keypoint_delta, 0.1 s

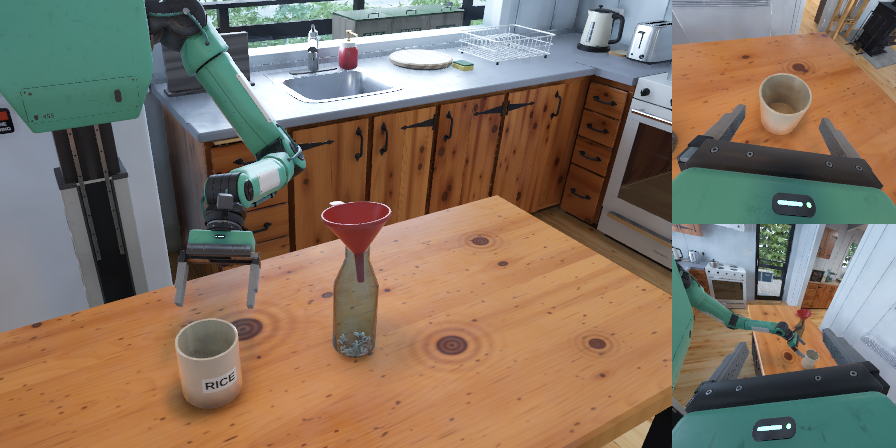R -638 182 905, 97 22 12, 20 -36 -91, 110. L -196 592 766, -2 56 -83, -100 0 2, 110. Camera 1646, 1 50 87, 100 -2 0

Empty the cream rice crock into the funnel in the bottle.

R500500500500500499500500499 L501472531499500500499500500
